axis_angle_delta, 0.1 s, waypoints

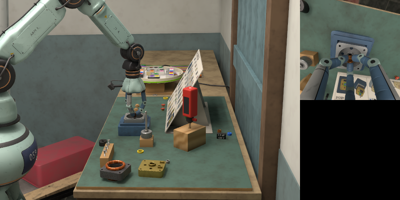R 427 296 93, 0 0 -100, 34 94 0, 10, tips 0 -13 146, 12 7 146, -11 6 147. Base. Camera 616 -1483 693, -7 95 -29, 100 6 -2

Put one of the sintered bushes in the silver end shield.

position: 0.1 0.0 -0.3; rotation: 0.04 -0.85 0.53 0.9; gripper: 0.0; thumb: 0.0 0.8 -0.4; index: -1.0 -0.6 -0.5; middle: 1.0 -0.7 -0.6
base: 0.0 0.0 0.0
